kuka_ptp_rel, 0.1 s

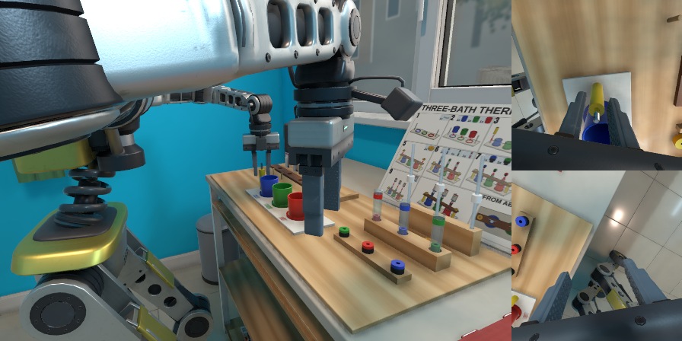R joints 121 88 -113 127 -84 96 -96, 315 -356 173, 0 0 -100, -71 -71 0, 68. L joints 89 50 -100 112 -94 81 -43, 402 196 75, -1 0 -100, 97 -26 -1, 28. Torso joints 367. Base. Camera 144 -662 325, 26 93 -26, 96 -28 -5

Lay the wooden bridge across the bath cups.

L: PTP_REL {A1 1.12, A2 0.18, A3 0.80, A4 0.33, A5 1.27, A6 1.28, A7 -0.02}
